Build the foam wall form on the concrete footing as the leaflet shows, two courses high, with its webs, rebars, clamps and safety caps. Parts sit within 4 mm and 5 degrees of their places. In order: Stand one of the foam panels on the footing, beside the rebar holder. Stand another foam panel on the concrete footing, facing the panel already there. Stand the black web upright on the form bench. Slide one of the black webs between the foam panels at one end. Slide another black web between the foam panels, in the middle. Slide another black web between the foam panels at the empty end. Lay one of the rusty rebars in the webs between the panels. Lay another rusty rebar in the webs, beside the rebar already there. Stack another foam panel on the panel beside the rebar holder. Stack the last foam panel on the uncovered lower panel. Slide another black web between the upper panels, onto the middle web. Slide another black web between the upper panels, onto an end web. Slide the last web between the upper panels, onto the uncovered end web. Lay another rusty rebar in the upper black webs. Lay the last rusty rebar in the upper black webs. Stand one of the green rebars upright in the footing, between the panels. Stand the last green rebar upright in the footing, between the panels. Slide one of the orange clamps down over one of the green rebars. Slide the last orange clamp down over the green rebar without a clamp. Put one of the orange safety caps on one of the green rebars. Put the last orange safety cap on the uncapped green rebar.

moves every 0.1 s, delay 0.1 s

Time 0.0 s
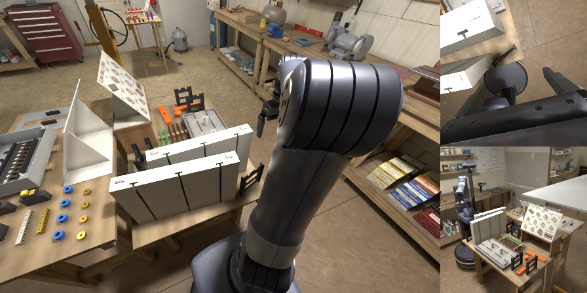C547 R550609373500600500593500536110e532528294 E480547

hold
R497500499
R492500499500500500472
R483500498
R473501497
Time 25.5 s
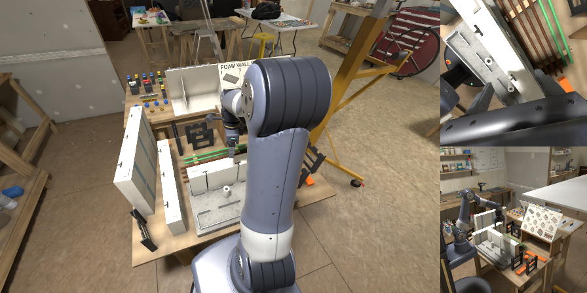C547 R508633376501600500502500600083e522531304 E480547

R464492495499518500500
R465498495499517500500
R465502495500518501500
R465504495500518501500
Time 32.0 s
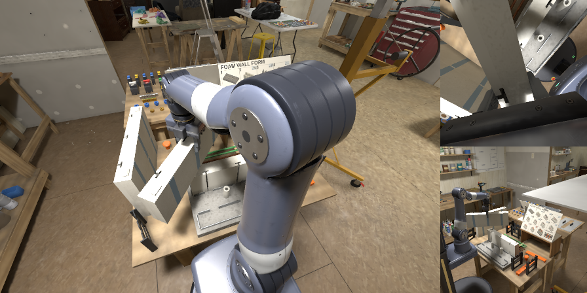C547 R480612355500600500591500459052e521527285 E480547

R553495485500517500500
R553500485500517499500
R552506485500516499500
R551511486500516499500
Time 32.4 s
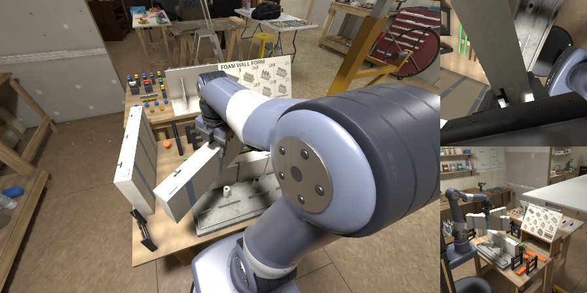C547 R503612348499600500578501437052e528526272 E480547

R548518487500516499500
R545525488500516499500
R540533489500515500500
R534540491500514500500
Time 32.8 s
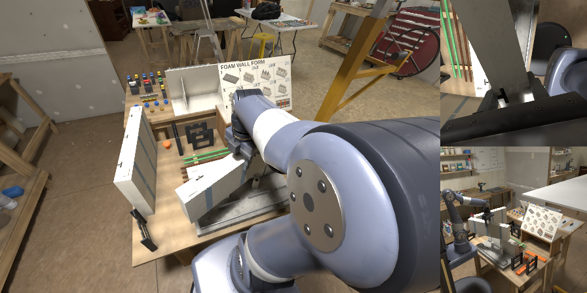C547 R522622343499600500560501420052e528526267 E480547

R527546493500514499500
R521549495500513499500
R515550496500512499500
R510550498500511500500
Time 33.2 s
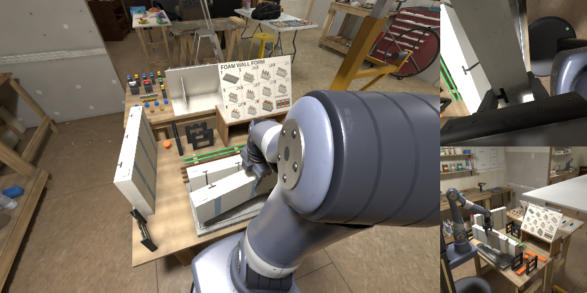C547 R532643340500600500542500409052e528526279 E480547

R506545499500509500500
R503537499500507500500
R501525499
R500515500500501500500
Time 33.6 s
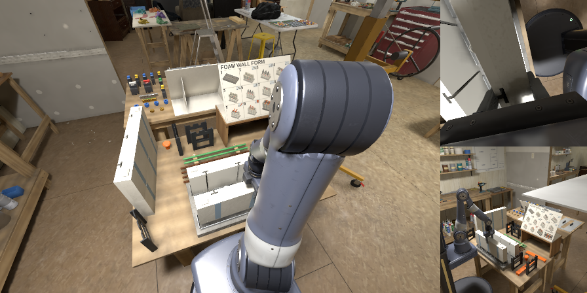C547 R533659340499600500532500405052e529528293 E480547

R500507500
hold
hold
hold
hold
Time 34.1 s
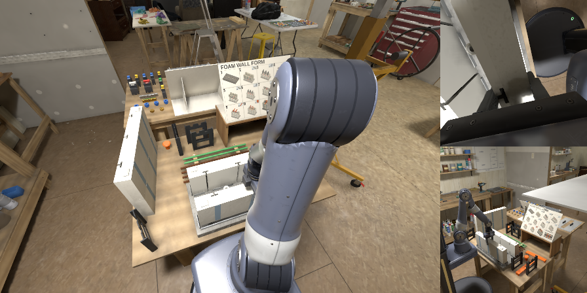C547 R533661340499600500532500405052e530529298 E480547

hold
R500500501
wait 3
R500500499
R499501500500500499500
R499502500
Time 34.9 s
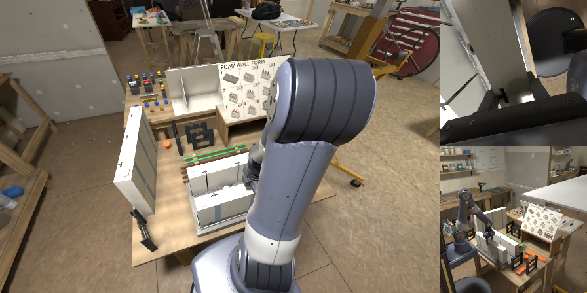C547 R533662340500600500532500405052e530529299 E480547

R499504500
R500505500
R500505500
R500504500
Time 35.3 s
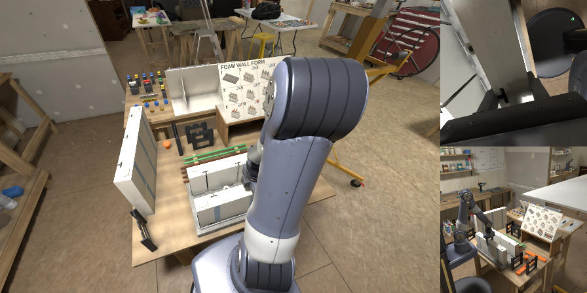C547 R533664340500600500532500405052e530530301 E480547

R500504499
R500505500
R500505500
R500504500
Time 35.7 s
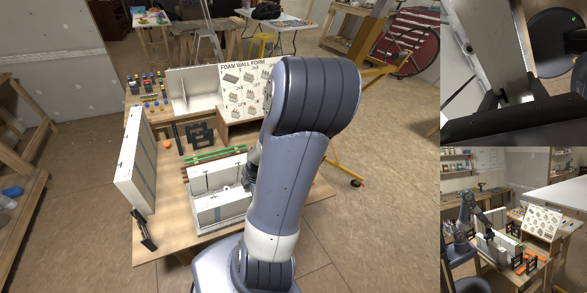C547 R533666340500600500532500405052e530531304 E480547

R500504499
R500504500
R500504499
R500499500
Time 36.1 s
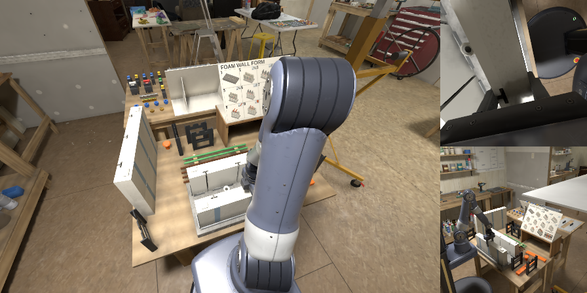C547 R533668340500600500532500405052e530531306 E480547

R500499500
hold
hold
hold
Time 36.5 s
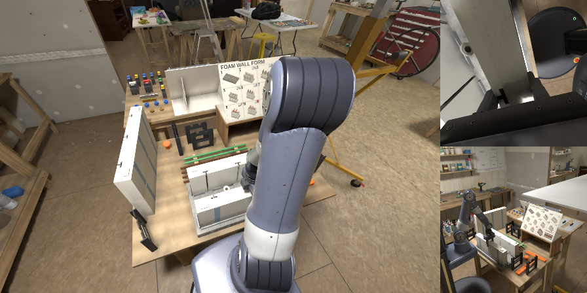C547 R533667340500600500532500405052e530531306 E480547

hold
R500499499500500500528
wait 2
R501499500
hold
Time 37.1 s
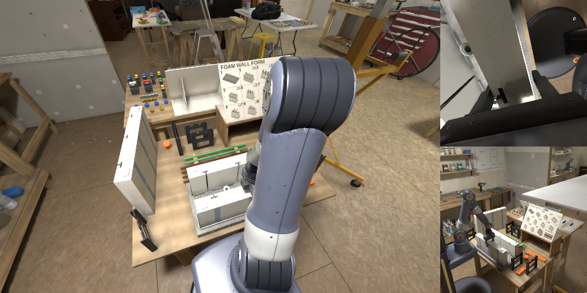C547 R533667340501600500532500405079e530531305 E480547

hold
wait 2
R500494500
R500487500
R500478499
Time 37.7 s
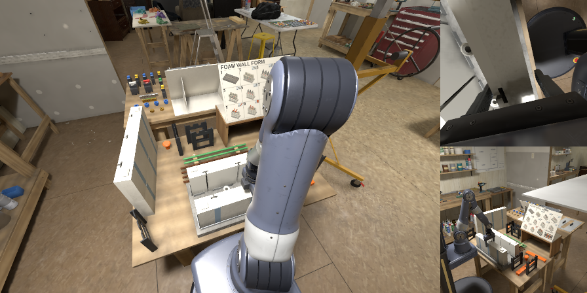C547 R533665340500600500532500405080e530530302 E480547

R500470499500499500460
R498460499500494500460
R494454498500489500460
R488454496500486500464
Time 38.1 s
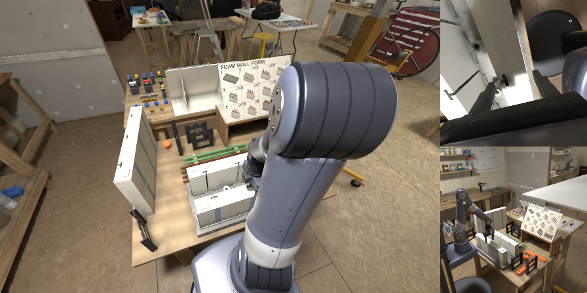C547 R532653340501600500536500407068e529527289 E480547

R481459494499484500500
R472469493499483500500
R466478491500482500500
R462486489500481500500
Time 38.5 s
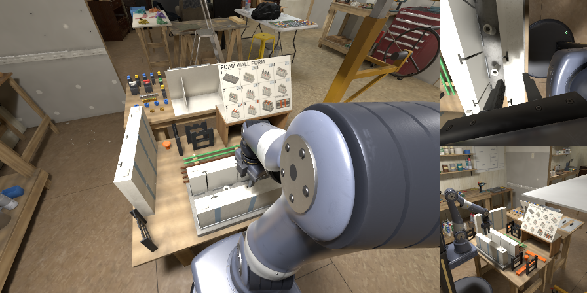C547 R522634337501600501559500419032e529526267 E480547

R461493489499481501500
R461499490499482501500
R461503490499482501500
R462507490499482501500
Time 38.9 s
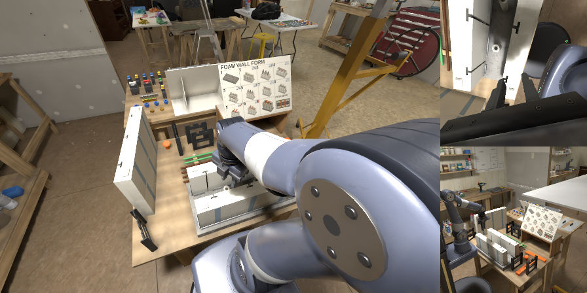C547 R505631332501600501579500439032e531526267 E480547

R463509490500481500500
R464510490500481500500
R465511491499482501500
R465512491499482501500
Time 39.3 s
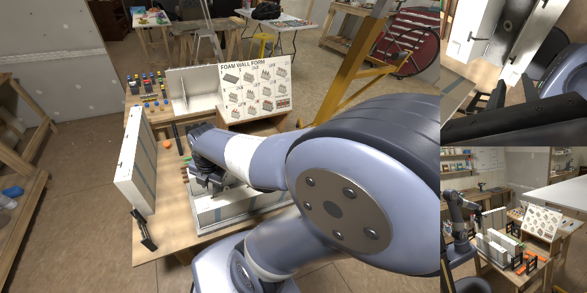C547 R489635328501600501593499464032e528526274 E480547

R465513491500481501500
R465513490500482501500
R465513490500482501500
R465514491499482501500
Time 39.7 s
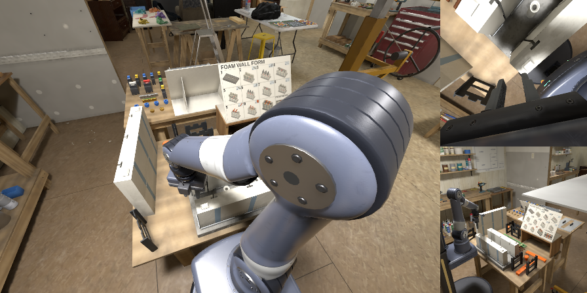C547 R474640323501600501600499490032e520526281 E480547

R465515491499481501500
R463515490500481501500
R462514489500482500500
R462514489500482500500
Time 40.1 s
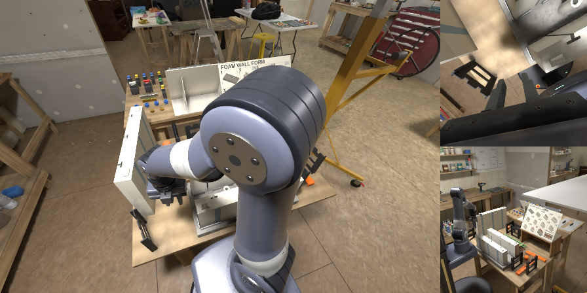C547 R460646319500600501599500516032e511528286 E480547

R460515489500482501500
R459516488499482501500
R458516488499483501500
R462515490500485501500
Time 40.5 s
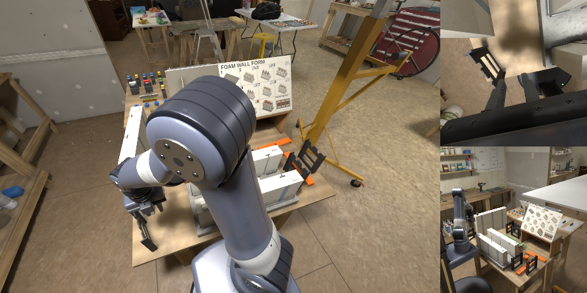C547 R440653313501600500589499545032e492535290 E480547

R469512491500488500500
R479508494500493500500
R487504496500496501500
R495502499
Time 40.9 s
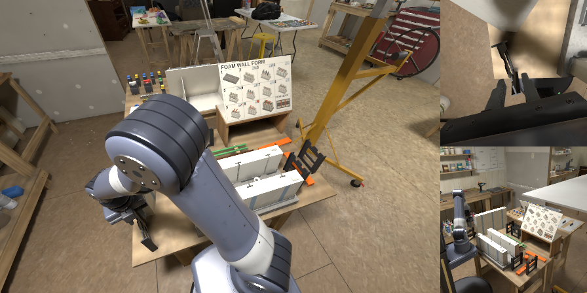C547 R428658310501600500582499558032e483539290 E480547

hold
R501499500
hold
hold
